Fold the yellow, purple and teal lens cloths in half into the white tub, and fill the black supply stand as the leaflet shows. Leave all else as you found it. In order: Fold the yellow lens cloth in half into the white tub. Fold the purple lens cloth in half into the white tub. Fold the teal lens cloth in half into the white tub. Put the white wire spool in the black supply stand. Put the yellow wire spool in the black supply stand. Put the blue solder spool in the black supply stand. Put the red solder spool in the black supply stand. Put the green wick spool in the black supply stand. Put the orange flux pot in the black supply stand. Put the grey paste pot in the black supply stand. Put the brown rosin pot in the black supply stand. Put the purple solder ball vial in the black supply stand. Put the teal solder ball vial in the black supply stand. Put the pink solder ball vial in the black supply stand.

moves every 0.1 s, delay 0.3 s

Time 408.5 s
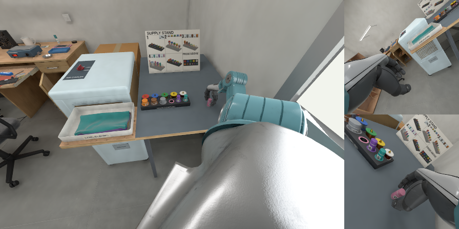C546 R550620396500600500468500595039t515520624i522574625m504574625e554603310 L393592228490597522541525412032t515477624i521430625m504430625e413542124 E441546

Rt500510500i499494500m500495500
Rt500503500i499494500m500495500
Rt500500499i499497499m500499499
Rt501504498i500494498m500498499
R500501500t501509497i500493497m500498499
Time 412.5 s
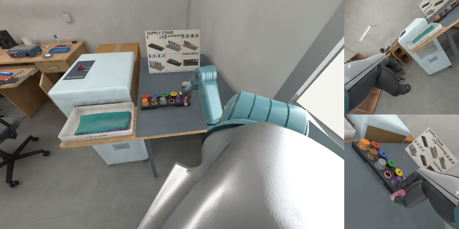C546 R509610388500600500466500594013t514532624i522560626m504560625e539606314 L393592228490597522541525412032t515477624i521430625m504430625e413542124 E441546

R475500515
R482502516
R489504515
R494503512
R496503509
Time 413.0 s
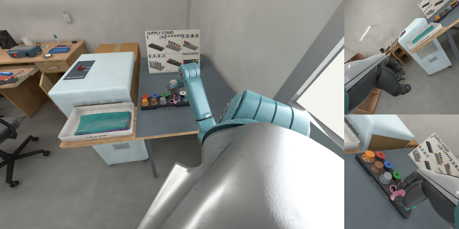C546 R496610394500600500464500593013t514532624i522560626m504560625e532603320 L393593228490597522541525412032t515477624i521430625m504430625e413542124 E441546

R497502506t502509498
R498502504
hold
hold
hold
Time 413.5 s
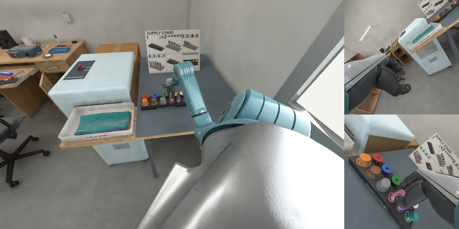C546 R493612399500600500464500593013t515532624i522560626m504560625e530602323 L393593228490597522541525412032t515477624i521430625m504430625e413542124 E441546

hold
R501501500
R501502500500500499500
R500502500499500499500
R500502500
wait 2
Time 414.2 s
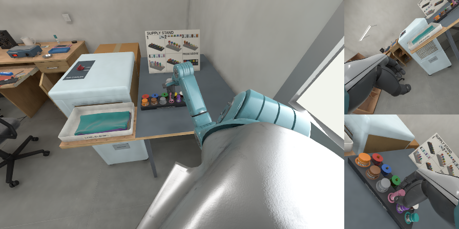C546 R494612399501600499464501593013t515532624i522560626m504560625e530602323 L393592228490597522541525412032t515477624i521430625m504430625e413542124 E441546

R500500500
hold
Rt502509497i499492497
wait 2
R500501500
hold
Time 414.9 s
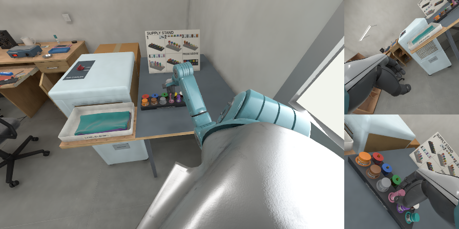C546 R494613399501600499464501593013t515532624i522559625m504560625e530602323 L393593228490597522541525412032t515477624i521430625m504430625e413542124 E441546

R500502500
R500503500
R500504500
R500504500
R500504500
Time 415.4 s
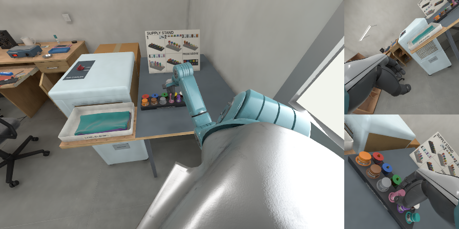C546 R494614399501600499464501593013t515532624i522559625m504560625e530602322 L393593228490597522541525412032t515477624i521430625m504430625e413542124 E441546

R500505500
R500505500
R500504500
R500502500
R500501500
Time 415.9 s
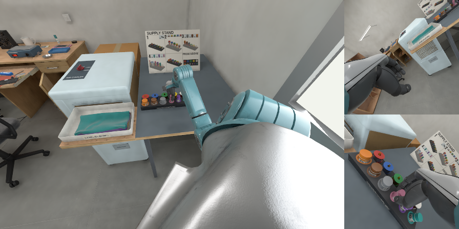C546 R494616399501600499464501593013t515532624i522559625m504560625e530603321 L393593228490597522541525412032t515477624i521430625m504430625e413542124 E441546

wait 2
Rt501505499i499496499m500499500
Rt500501500i500499500m500499500
Rt500499500i500501500m500501500
Rt500498500i500502500m500502500
Rt500498500i500502500m500503500
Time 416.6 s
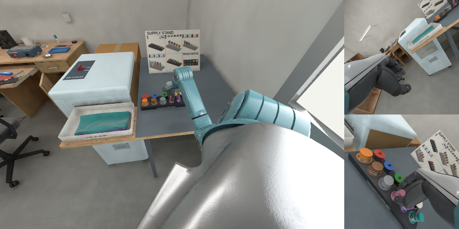C546 R494617399501600499464501593013t515532624i522560626m504560625e530603321 L393593228490597522541525412032t515477624i521430625m504430625e413542124 E441546

Rt500497500i500503500m500503500
Rt500495500i500507500m500507500
Rt500496500
Rm500505500
hold
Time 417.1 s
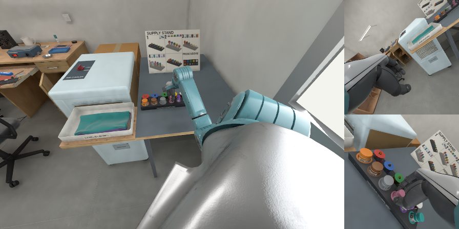C546 R494617399501600499464501593020t515528624i522563626m504563625e530603321 L393593228490597522541525412032t515477624i521430625m504430625e413542124 E441546

hold
Rt501500500
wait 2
R500494500
R500488500
R500485500
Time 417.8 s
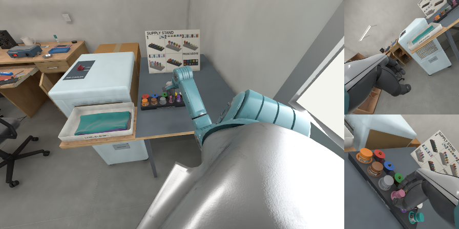C546 R494616399501600499464501593029t515525624i522569626m504569625e530603321 L393593228490597522541525412032t515477624i521430625m504430625e413542124 E441546

R500485500
R500485500
R500486500
R500492500
hold
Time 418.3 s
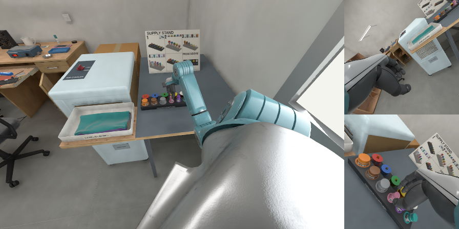C546 R494608399501600499465501593029t515525624i522569626m504569625e530601324 L393593228490597522541525412032t515477624i521430625m504430625e413542124 E441546

R500500500
hold
R501499500t500497500i499503499m500503500
R506494500502500501500t500491500i499508499m500509500
R513488500504501502500t500486500i500514500m500514500
R520482499505501502500t500483500i500517500m500517500
R525479499506501502500t500482500i500518500m500517500
